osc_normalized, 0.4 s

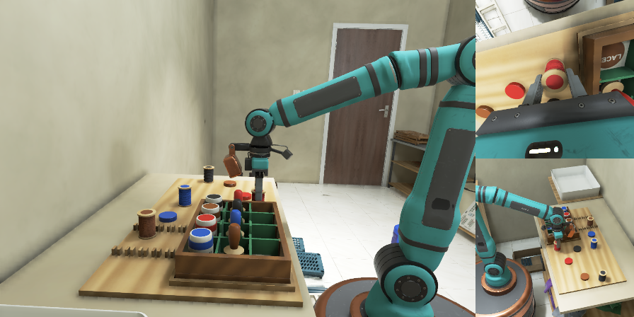R 471 -151 71, -1 0 -100, 12 99 0, 44. Camera 619 707 366, -9 -97 -21, -100 9 3

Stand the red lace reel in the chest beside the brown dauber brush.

[0.030, 0.269, 0.410, 0.000, 0.000, 0.000, 0.30]
